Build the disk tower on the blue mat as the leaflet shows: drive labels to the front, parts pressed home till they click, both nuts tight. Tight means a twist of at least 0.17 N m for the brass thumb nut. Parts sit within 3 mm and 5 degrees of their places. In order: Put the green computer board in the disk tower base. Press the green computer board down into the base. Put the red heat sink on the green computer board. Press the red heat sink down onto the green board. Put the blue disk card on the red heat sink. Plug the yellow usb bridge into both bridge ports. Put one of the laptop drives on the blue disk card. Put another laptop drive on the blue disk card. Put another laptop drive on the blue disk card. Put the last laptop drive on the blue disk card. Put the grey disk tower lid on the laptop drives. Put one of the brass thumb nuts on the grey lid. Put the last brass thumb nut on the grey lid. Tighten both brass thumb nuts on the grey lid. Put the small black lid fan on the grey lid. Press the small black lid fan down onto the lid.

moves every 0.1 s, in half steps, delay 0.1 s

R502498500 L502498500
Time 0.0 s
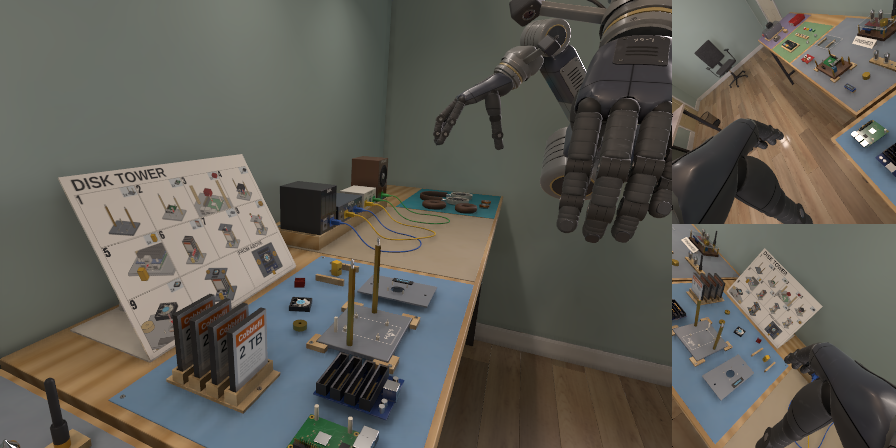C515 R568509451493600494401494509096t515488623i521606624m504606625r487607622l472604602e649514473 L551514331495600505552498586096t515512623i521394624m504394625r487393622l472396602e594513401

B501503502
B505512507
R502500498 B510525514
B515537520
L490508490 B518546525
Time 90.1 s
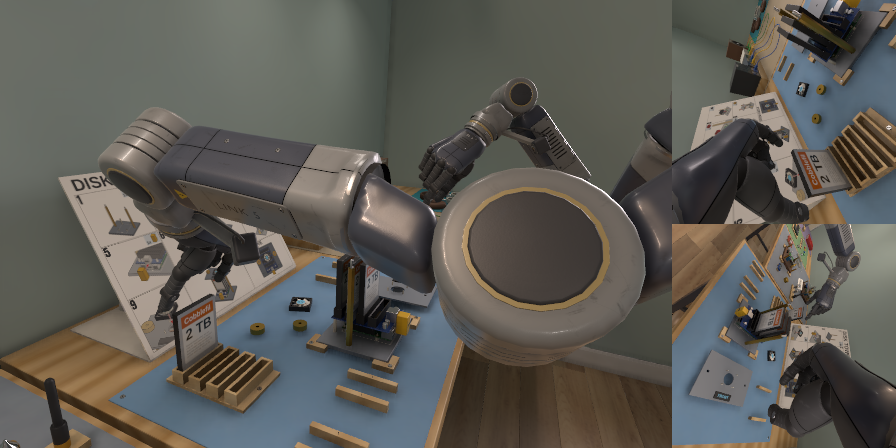C515 R549536437466588532432500427016t516525624i515569625m506543574r490540566l478539559e628549434 L453555371458588521457500410056t515502624i515405625m506456574r490460566l479461559e525518300

L502506500
L502520500498500498500
L502530500
L502530500
L502522498
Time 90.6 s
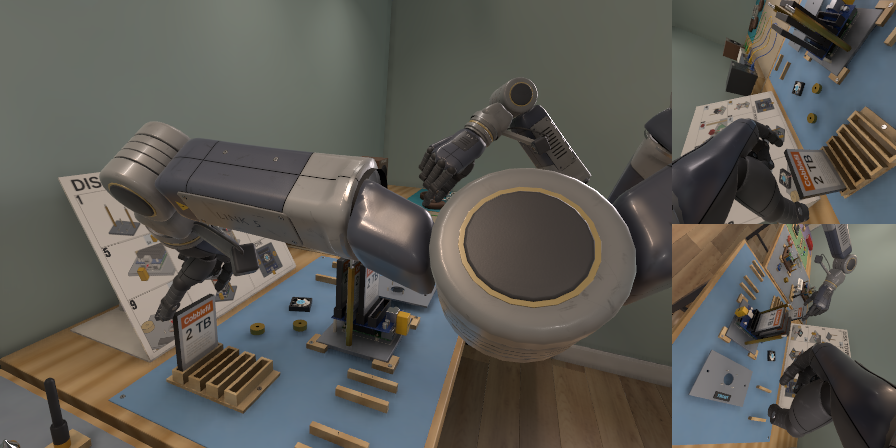C515 R549536437466588532432500427016t516525624i515569625m506543574r490540566l478539559e628549434 L453559372459589520457500410056t515502624i515405625m506456574r490460566l479461559e526518301

L502510498
hold
hold
Lt500490500i500509500
Lt500487500i500512500
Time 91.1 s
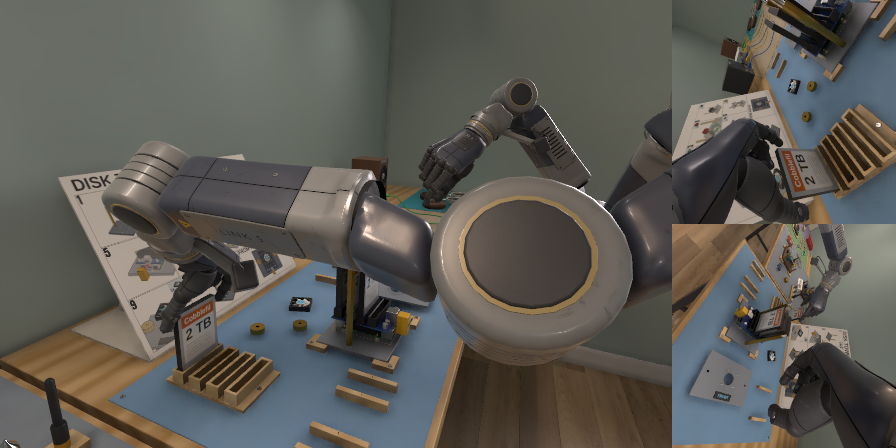C515 R549536437466588532432500427016t516525624i515569625m506543574r490540566l478539559e628549434 L453563371458589520457500410055t515501624i515405625m506456574r490460566l479461559e526519302

Lt500487500i500512500
Lt500496500i500504500
Lt501484500i502516500m500500497r500499498l500500498
Lt502472497i503528497r500500497
Lt502468496i503531496m500500497r500500497l501500497
Lt502466494i502533494m500500497r500500497
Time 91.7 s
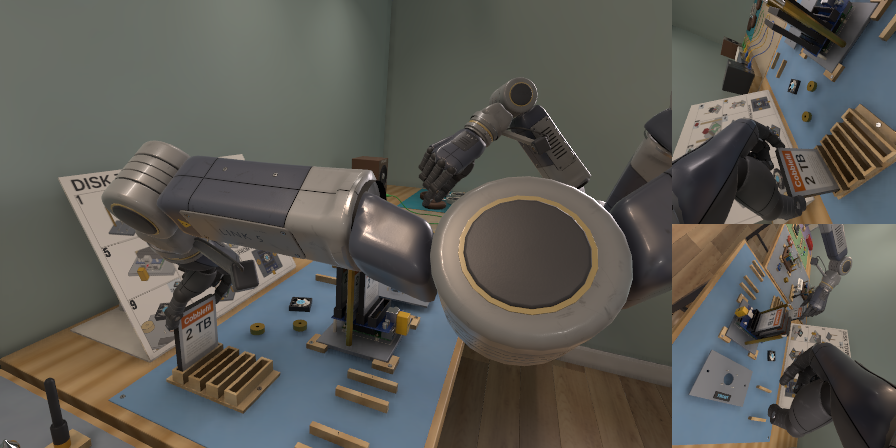C515 R549536437466588532432500427016t516525624i515569625m506543574r490540566l478539559e628549434 L453562371458589520457500410043t515493624i516414626m506456572r490460564l479461558e526519302

Lm500500497r500500497l501499498
Lm500500497r500500497l500500498
Lm500500497r500500497l500500498
L504486499
L504466499m500500497r500499497l500499498
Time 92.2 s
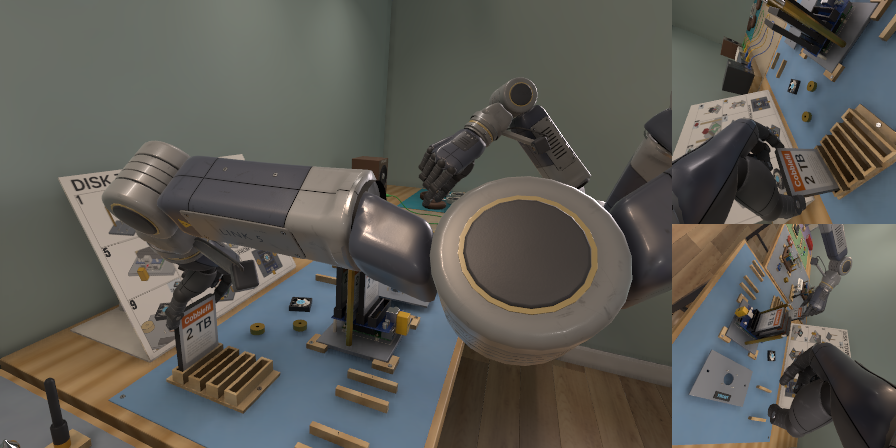C515 R549536438466588532432500427016t516525624i515569625m506543574r490540566l478539559e628549434 L453562371459589520457500410042t515492624i514414625m506456567r490460559l479460554e526519302

L518456497e496494480
L546460494m500500497l500499498e509518460
L574470491e523540447
L594474489m500499498r499499499l500499499e533550445
L604474490e536548451
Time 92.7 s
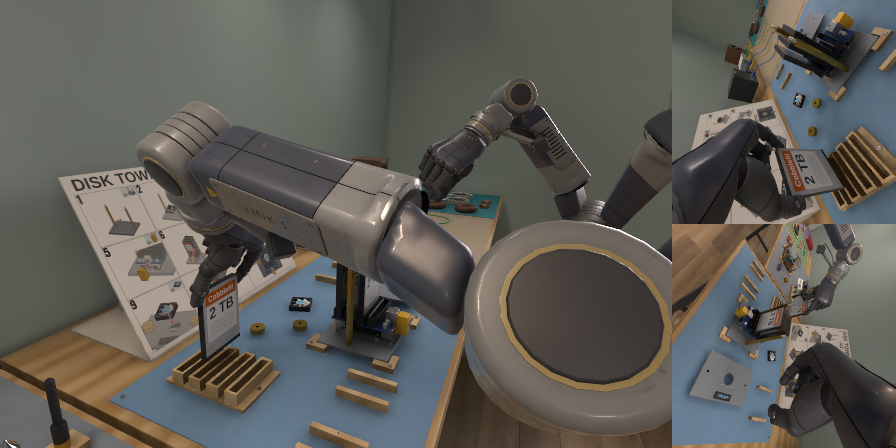C515 R549536437466588532432500427016t516525624i515569625m506543574r490540566l478539559e628549434 L467553370458589519457500410042t515492624i514414625m506456563r490459557l478459551e530526290

L608472491e537542459
L608472491t501467494r500498499e536538465
L608474491e536534471
L606478501e530528485
L605480520e522522498
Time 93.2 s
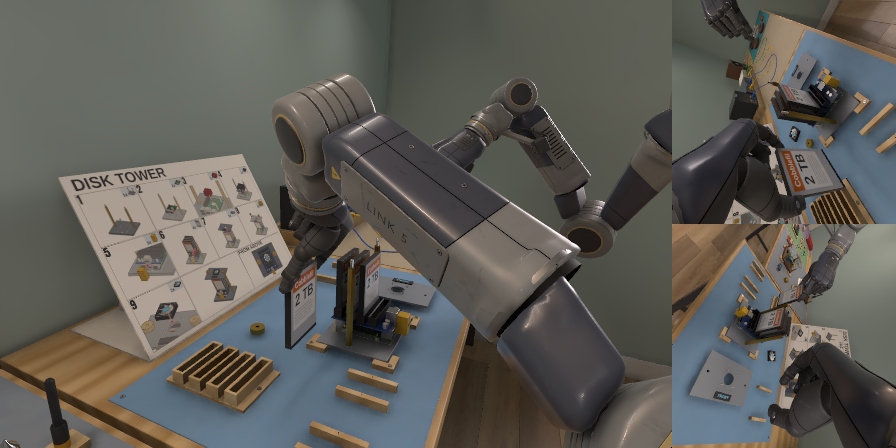C515 R549536437466588532432500427016t516525624i515569625m506543574r490540566l478539559e627549434 L493546368458589520457500410042t515492624i514414625m506455562r490457556l478458551e539535282

L597486542
L586494562
L573502576
L556510584
L540514578
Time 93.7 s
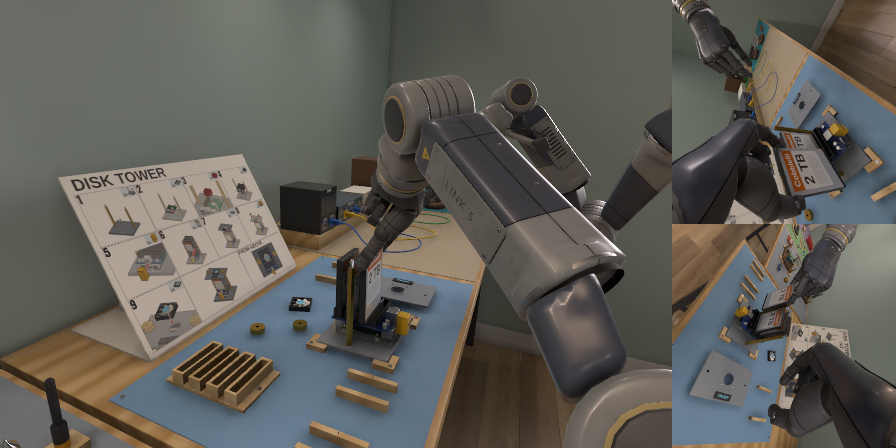C515 R549536438466588532431500427016t516525624i515569625m506543574r490540566l478539559e628549434 L516545383458589519457500410042t515492624i514414625m506455562r490457556l478458551e541539287

L527514560
L515508536
L506502513
hold
L502498498502502500500
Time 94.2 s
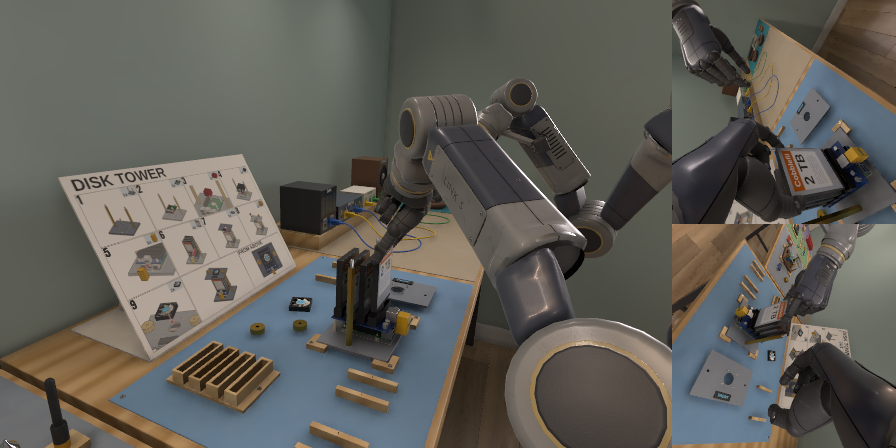C515 R549536438466588532432500427016t516525624i515569625m506543574r490540566l478539559e628549434 L520548395458589519457499410042t515492624i514414625m506455562r490457556l478458551e539538297

hold
hold
L499502496
L499506496
L499508496
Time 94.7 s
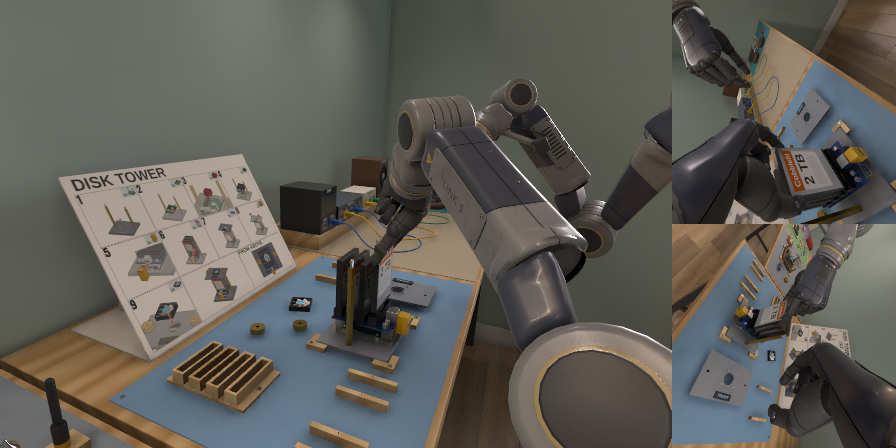C515 R549536438466588532432500427016t516525624i515569625m506543574r490540566l478539559e628549434 L520548394459589520456500410042t515492624i514414625m506455562r490457556l478458551e540539296

L500510498
L502510498
L502510498
hold
hold
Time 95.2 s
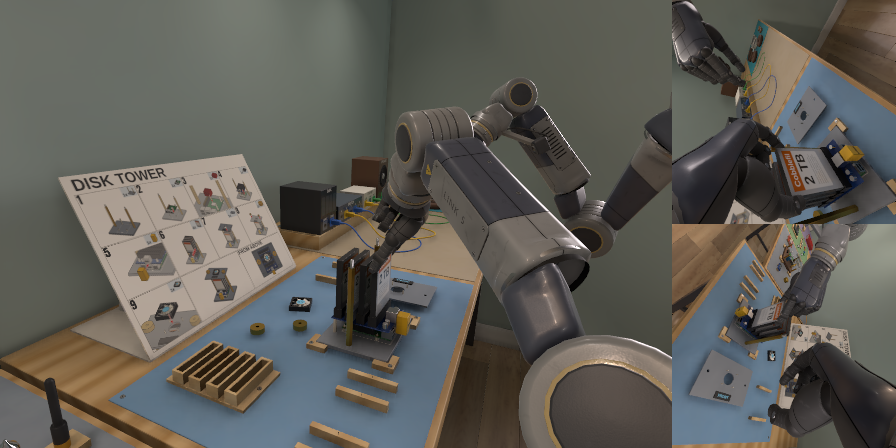C515 R549536438466588532432500427016t516525624i515569625m506543574r490540566l478539559e628549434 L520551394459589520456500410042t515492624i514414625m506455562r490457556l478458551e541540295

hold
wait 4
L500508498t501461492i504538492e499498494
L499520496t501460491i504539491
L499524496t502460491
L499524496i505540491
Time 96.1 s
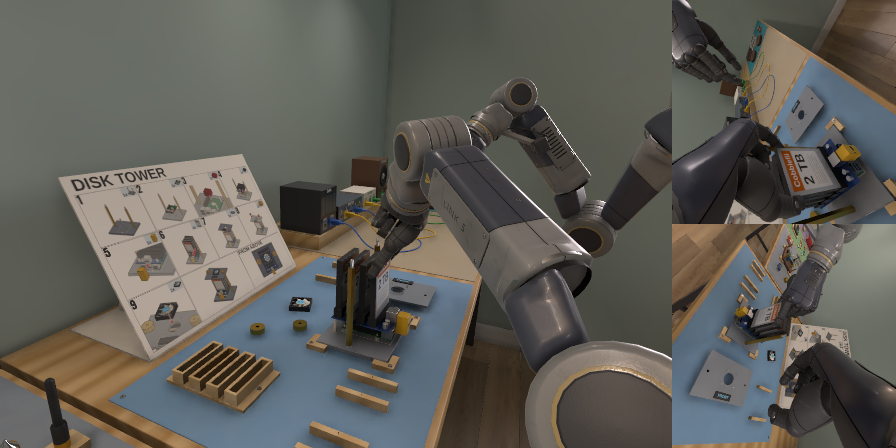C515 R549536438466588532432500427016t516525624i515569625m506543574r490540566l478539559e628549434 L520554394459589521456501410042t513492624i513414625m506455562r490457556l478458551e542541294

L499520496
hold
Lt505461492
hold
hold
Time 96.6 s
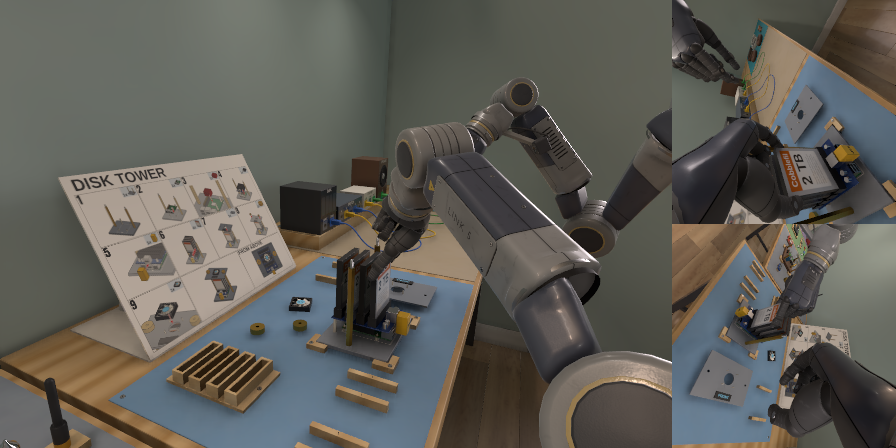C515 R549536438466588532431500427016t516525624i515569625m506543574r490540566l478539559e628549434 L520555394458588521457501410042t512491624i514413625m506455562r490457556l478458551e543542294

Rt499496501i500505501m500500504
Rt499485502i502517502m499502520
Rt499473501i505528501m499523542
Rt500469498i504527498m499555544
Rt501477497i503519496m501554528
Ri504509498m501540508
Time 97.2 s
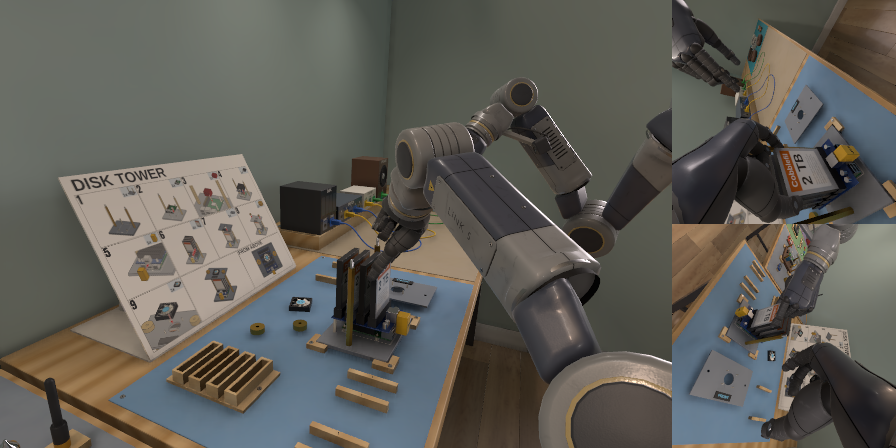C515 R549536438466588532432500427067t514500625i519597627m505566618r490540566l478539559e628549434 L520555394458588521457501410042t512491624i514413625m506455562r490457556l478458551e543542294

Lt506461492
Ri503504499
hold
Re514490520
Re529480537
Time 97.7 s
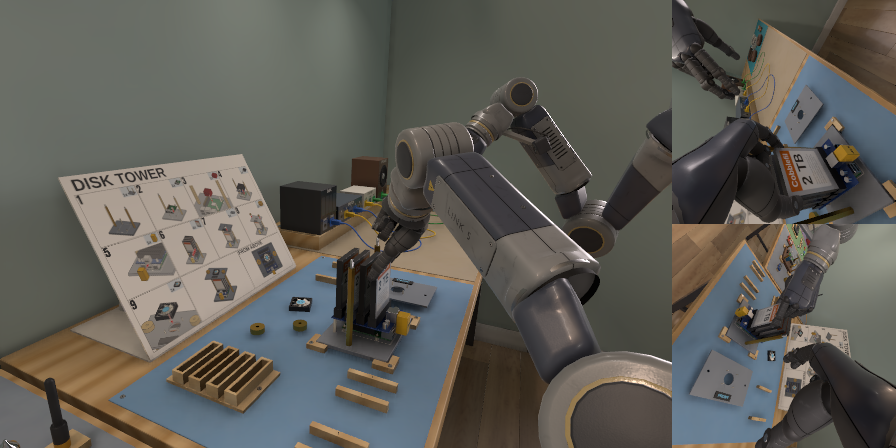C515 R549536437466588532432500427096t515488623i524606624m506606626r490540566l478539559e629548436 L520555394458588521456501410042t512491624i514413625m506455562r490457556l478458551e543542294

Re536474542
Re536470540
Re536466542
Re536462542
Re534458541
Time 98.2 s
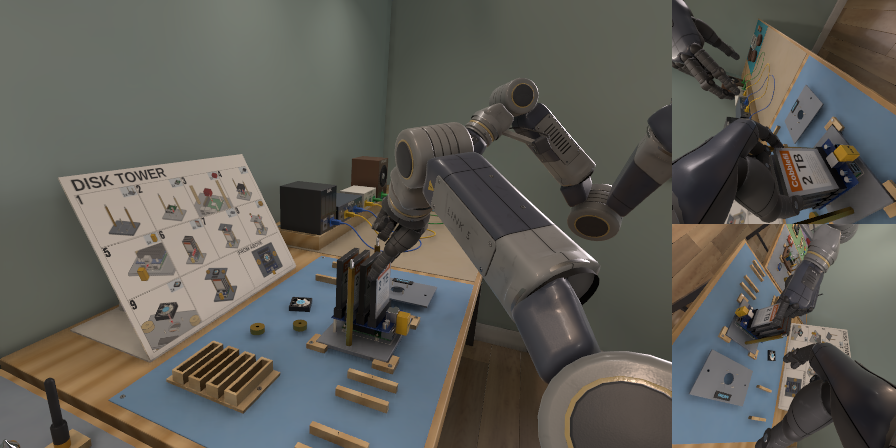C515 R549536438466588532431500427096t515488623i524606624m506606626r490540566l478539559e639540447 L520555394458588521456501410042t513491624i514413625m506455562r490457556l478458551e543542294

Re523470528 Lt507461492i505540492
hold
hold
hold
R494508499498508498500t500507501i500493501m500493499 L497508496498500500500t503478498i502523498
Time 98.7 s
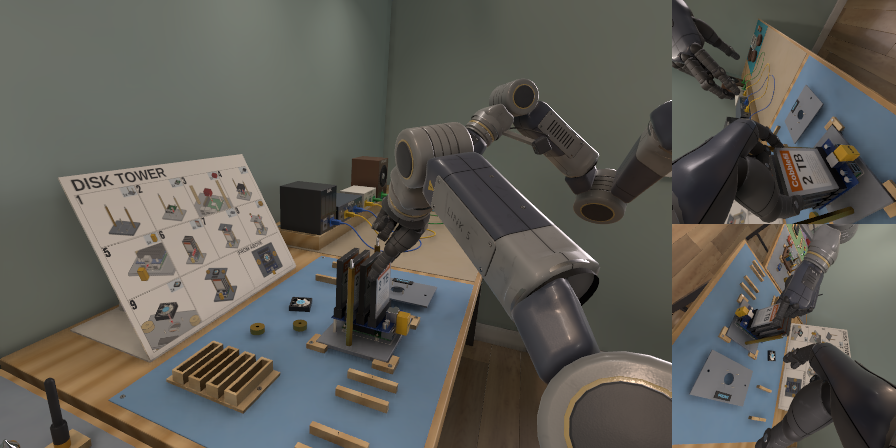C515 R549536438466588532431500427096t515488623i524606624m506606626r490540566l478539559e642536451 L520555394458588521456501410042t513491624i514413625m506455562r490457556l478458551e543542294

R488516500494516499500t500512501i500488501m500489499 L499502496t500498500i500502500
R484526499490522500500t500515501i500486501m500488500 L500502498500500500500t500501500i500499500
R479530498487528498500t500504500i500498500m501499500 L500500498t500502500i500498500
R477532498487532498500t500513501i500495501m500493501r500500498l501500499 L499482494t500503500i500497500
R478534500487532498500t499504500i500498500m500496500r500500499l501500500 L498462488500498500500t500508500i500495500m500501502r500501502l500501501
